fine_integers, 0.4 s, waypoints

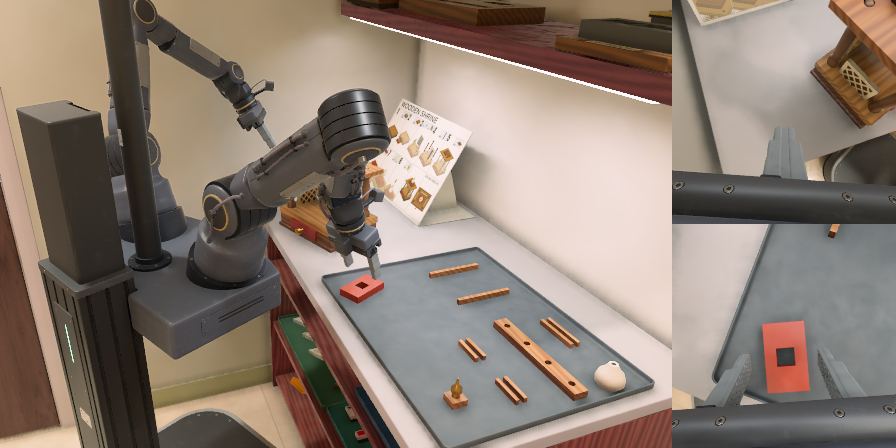R 313 -295 70, 35 1 -94, 0 -100 -1, 69. L 528 245 187, 36 -36 -86, -76 -65 -4, 0. Base. Camera -566 -1025 707, 67 61 -42, 68 -73 1
31326,-29458,6963,-30862,35,-5505,6897,52814,24462,18713,26032,-12123,7281,0,0,0,0

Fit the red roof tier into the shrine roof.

31272,-29539,2219,-30950,110,-5388,6897,52803,24491,18719,26030,-12120,7282,0,1,3,0
